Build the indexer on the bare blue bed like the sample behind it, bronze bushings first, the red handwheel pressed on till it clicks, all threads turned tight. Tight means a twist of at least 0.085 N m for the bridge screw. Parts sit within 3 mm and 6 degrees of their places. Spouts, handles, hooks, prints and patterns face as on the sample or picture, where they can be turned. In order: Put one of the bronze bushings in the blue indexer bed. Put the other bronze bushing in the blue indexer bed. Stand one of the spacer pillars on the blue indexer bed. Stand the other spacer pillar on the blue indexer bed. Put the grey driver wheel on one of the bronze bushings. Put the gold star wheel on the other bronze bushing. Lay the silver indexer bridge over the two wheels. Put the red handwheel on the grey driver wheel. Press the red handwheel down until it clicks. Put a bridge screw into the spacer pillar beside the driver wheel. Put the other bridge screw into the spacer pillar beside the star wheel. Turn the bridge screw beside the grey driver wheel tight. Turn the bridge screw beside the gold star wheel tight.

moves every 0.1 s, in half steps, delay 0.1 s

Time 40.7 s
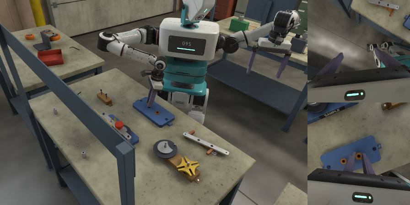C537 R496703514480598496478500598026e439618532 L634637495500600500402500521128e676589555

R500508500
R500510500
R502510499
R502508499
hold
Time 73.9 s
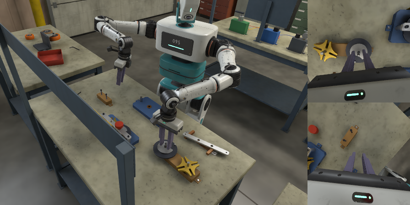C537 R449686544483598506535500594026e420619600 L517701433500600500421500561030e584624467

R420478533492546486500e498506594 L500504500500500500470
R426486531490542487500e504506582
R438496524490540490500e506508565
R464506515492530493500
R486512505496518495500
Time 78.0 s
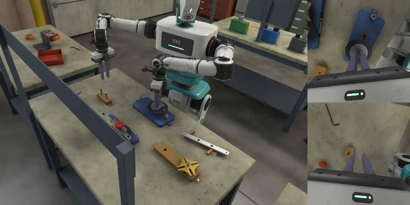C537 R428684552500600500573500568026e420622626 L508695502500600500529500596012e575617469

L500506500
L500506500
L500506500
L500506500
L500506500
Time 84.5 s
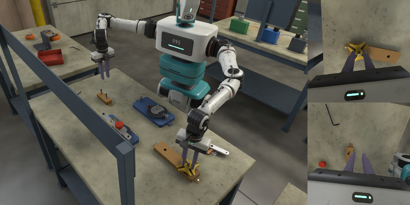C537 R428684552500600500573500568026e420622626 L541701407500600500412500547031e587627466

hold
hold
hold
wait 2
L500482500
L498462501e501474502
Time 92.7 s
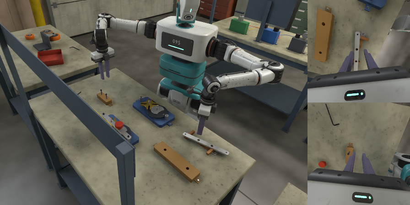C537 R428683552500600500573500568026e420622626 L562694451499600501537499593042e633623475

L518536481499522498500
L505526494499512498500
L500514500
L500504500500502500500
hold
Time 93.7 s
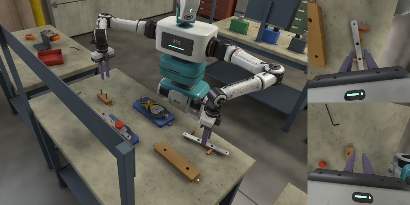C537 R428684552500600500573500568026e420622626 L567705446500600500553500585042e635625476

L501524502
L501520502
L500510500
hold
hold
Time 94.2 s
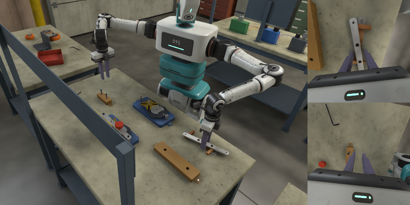C537 R428683552500600500573500568026e420622626 L567710446500600500554500584042e634627476

L500500500498500501460
L500500500498500501460
L500500500500500500460
hold
hold
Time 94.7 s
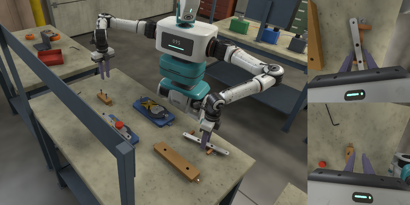C537 R428684552500600500573500568026e420622626 L567710446500600500554500584032e634627476

L500500500500500500477
hold
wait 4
L497480502500502500500
L489458506500504500500
L463446518500506500500
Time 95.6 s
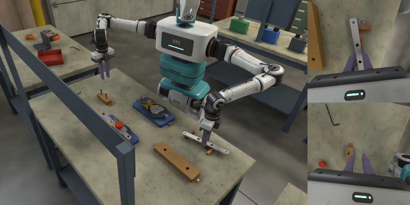C537 R428684552500600500573500568026e420622626 L567709446500600500554500584023e634626476

L436446531500508500500
L414458539499508498500
L406470545500506500500e426480471
L404478549501506502500e421478474
L407480552501508502500
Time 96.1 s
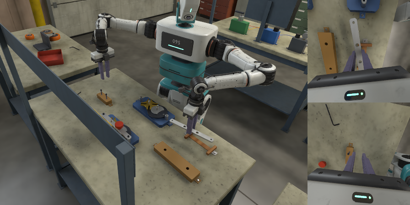C537 R428683552500600500573500568026e420622626 L546696456500600499560500580023e622622470

L410478560500508500500
L415478566500508500500
L422478573501508502500e422480496
L430480580501508502500
L438480587501508502500
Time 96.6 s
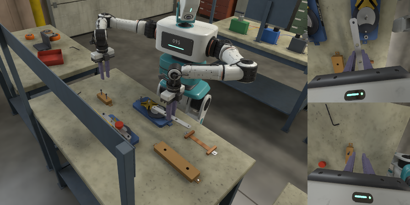C537 R428684552500600500573500568026e420622626 L522690474500600499566500575023e599617466

L441480592501508502500
L445480594500506500500
L451484594500506500500e426480518
L456500588501508502500e428488521
L462518576501508502500e437500520
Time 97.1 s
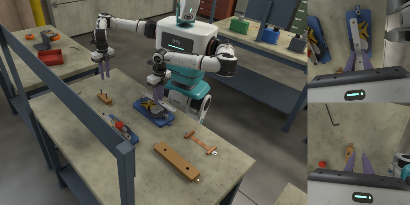C537 R428684552500600500573500568026e420622626 L507686500500600499571501571023e577613469

L476528545503506500500e457514512
L490530517
L497520502501502502500
hold
L502498499
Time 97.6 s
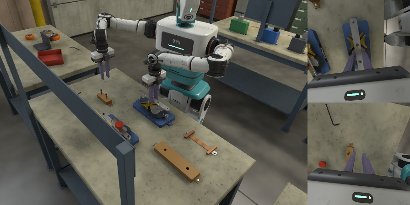C537 R428683552500600500573500568026e420622626 L502692508500600500574500568023e568615472

hold
hold
L500504500
L499508498
L499512498
L500512500
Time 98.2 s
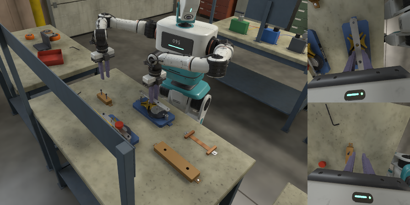C537 R428684552500600500573500568026e420622626 L502693508500600500574500568023e568616472

L501510502
L501510502
L500510500
L500510500
L500510500
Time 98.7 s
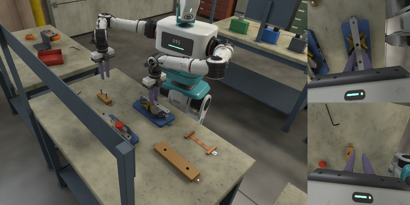C537 R428684552500600500573500568026e420622626 L503696508500600500574500568023e567617472

L500510500
L500510500
L500510500
L500510500
L500512500
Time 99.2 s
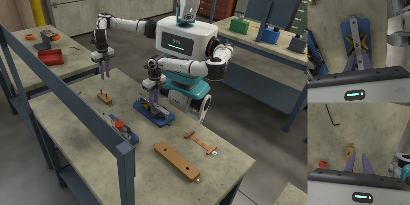C537 R428684552500600500573500568026e420622626 L502699508500600500574500568023e567619471

L500512500
L500508500
L500504500
hold
hold
L500502500500500500510
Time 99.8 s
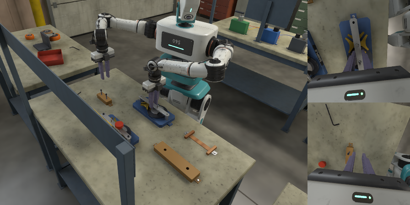C537 R428684552500600500573500568026e420622626 L502701508500600500574500568023e567620471

L500500500500500500509
hold
hold
hold
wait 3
R494504479500506500533 L500482500
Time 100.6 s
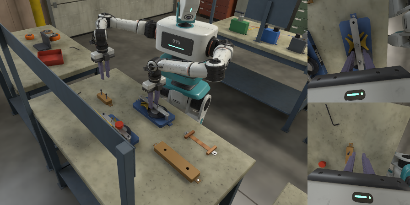C537 R428684552500600500573500568026e420622626 L502701508500600500574500568032e567620471

R488510457500512500500 L502462499
R481514432500516500500 L510450490500488500500e514470499
R476518411498520501500 L520448477500476500500e531466494
R473520400498522501500 L539454456500472500500e558472487
R472522396500524500500 L559466436500472500500e581484482
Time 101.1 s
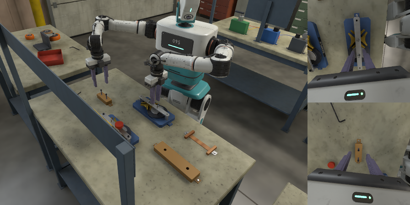C537 R424687535500600500582500557059e419622612 L506690504499600500565501576032e571614471

R471520394498526501500 L569478426502472499500e594494482
R471520394498524501500 L570486423502474499500e593500488
R471522394498524501500 L570488423499474498500e592504493
R470522397498524501500 L570490423499472498500e587504500
R474522409498522501500 L566492428499474498500e578504504
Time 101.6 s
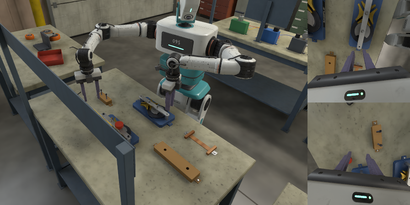C537 R417692509501600501592499538059e425623583 L523685486499600500546500589032e596613467

R477524420498518504500 L561492434499476498500e568506507
R482524443498514504500 L561490432500476500500e566506511
R490524470498510501500 L566490425500474500500e564504515
R494518489498506501500 L568490424499472498500
L568490424499472498500
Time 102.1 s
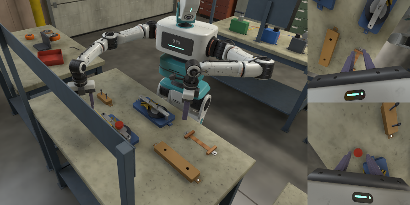C537 R412699491501600500597499523059e438628561 L543682464499600500519500598032e617614470

L568492427499474498500
L561500434499476498500
L542510453500480500500
L519516478500488500500
L505514494499494498500
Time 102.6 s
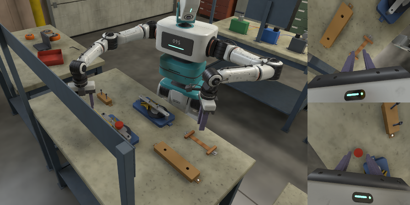C537 R412700491500600500598500522059e438629561 L558682447499600500497499600032e629618474

hold
hold
hold
R500516500
R498532501
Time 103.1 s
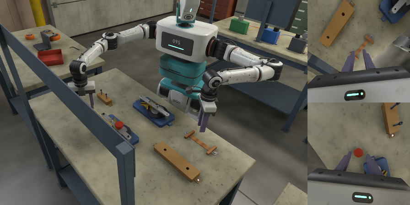C537 R411700491500600500598500522059e438629561 L558684447500600500496500600032e629618474

R498536501
R499530498
R500528500
R500522500
R500514500500502500500
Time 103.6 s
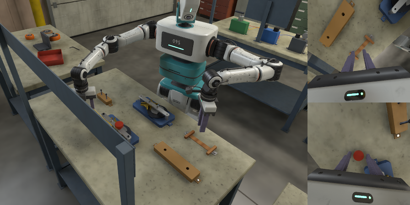C537 R411709491500600500597500522059e439633560 L558684447500600500496500600032e629618474

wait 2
R500498500500500500460
R500498500500500500460
R500500500500500500460
R500500500
hold
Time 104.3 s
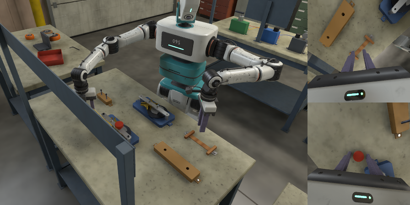C537 R411710491500600500598500521059e439634560 L558684447500600500496500600032e629618474

R500500500500500500460
hold
hold
R503488500500494500500
R511474504500488500500
R535468514500482500500
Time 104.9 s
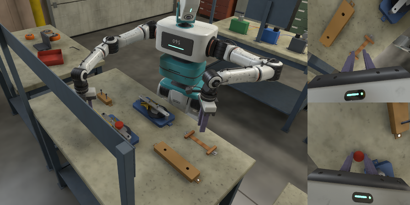C537 R411709491500600500597500523040e439633560 L558684447500600500496500600032e629618474

R562470523500476500500e460472553
R580474530500472500500e462474553
R594478535500468497500e472480543
R600480537502466496500e481484532
R600480537502468499500e488484524 Le497494500
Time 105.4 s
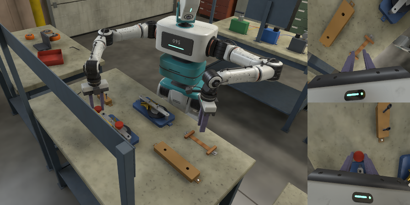C537 R429701497499600499589501546040e430627572 L558684447500600500496500600032e629618474

R601480534502468499500
R602478529502466499500
R604482522502466499500
R605480516502466499500
R606478511502464499500e520482467
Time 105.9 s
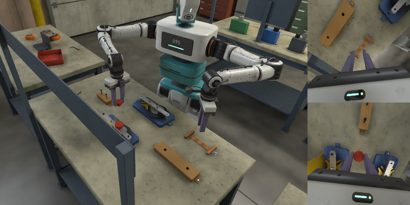C537 R457696506499600499570501571040e428624575 L558684447500600500496500600032e629618474

R605476504500464497500
R604476495500464497500
R600478487502464499500
R600478483500466500500
R600476480500468500500e557482442
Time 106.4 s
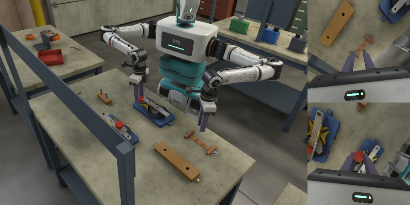C537 R486690506500600500542500591040e437620563 L558684447500600500496500600032e629618474

R593482480499470498500
R580494483499472498500
R550504490499478498500
R519512496500488500500
R504512499500494500500
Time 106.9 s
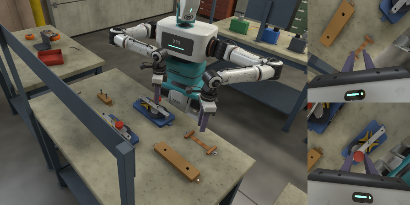C537 R508686502500600500515500599040e451618550 L558684447500600500496500600032e629618474

hold
hold
hold
hold
R499506498
R499510498
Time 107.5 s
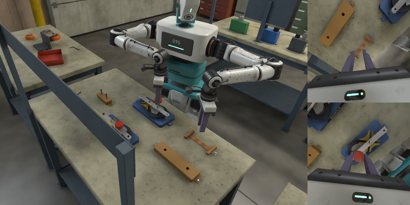C537 R509688501500600500513500599040e451619550 L558684447500600500496500600032e629618474

R498512501
R498510501
R500510500
R500510500
R500510500
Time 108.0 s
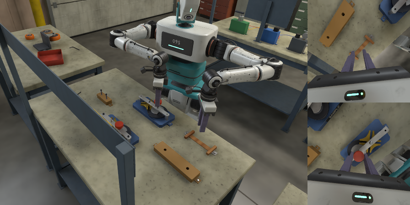C537 R508691501500600500513500599040e451621550 L558684447500600500496500600032e629618474

R500512500
R500512500
R500510500
R500510500
R500510500
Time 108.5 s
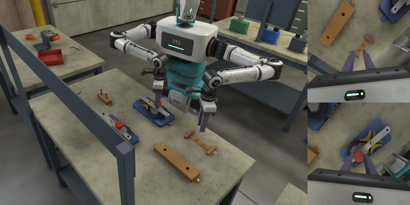C537 R508694501500600500513500599040e451622549 L558684447500600500496500600032e629618474

R500514500
R500518500
R500522500
R500524500
hold
R498526501
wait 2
R499502498
hold
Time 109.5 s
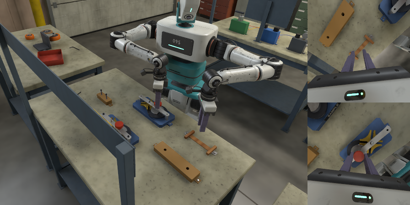C537 R508694501500600499513501599040e451623549 L558683448500600500496500600032e629618474

R500502500
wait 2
L500502500
R500502500500500500510 L500502500
R500502500500500500509
hold
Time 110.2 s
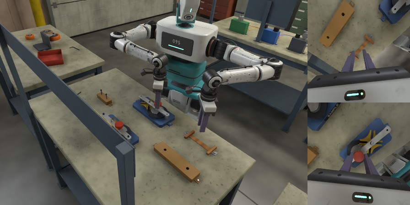C537 R508694501500600500513500599040e451623549 L558684447500600500496500600032e629618474

hold
hold
hold
R501494502
R501482502
